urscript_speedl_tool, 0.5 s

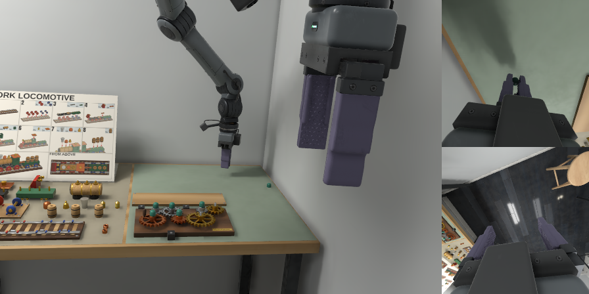R 103 100 356, 0 100 0, 2 0 -100, 94. L 51 467 1400, 0 100 0, -21 0 -98, 14. Base. Camera 514, 2 28 96, 100 -7 0

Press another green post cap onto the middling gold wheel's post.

speedl(in_tool([0.000, 0.000, 0.000, 0.00, 0.00, 0.00]), a=5) # right
rq_move(0) # right
speedl(in_tool([0.023, 0.195, -0.071, 0.00, 0.00, -0.23]), a=5) # left
rq_move(255) # left
set_base([0.000, 0.000, 0.000])
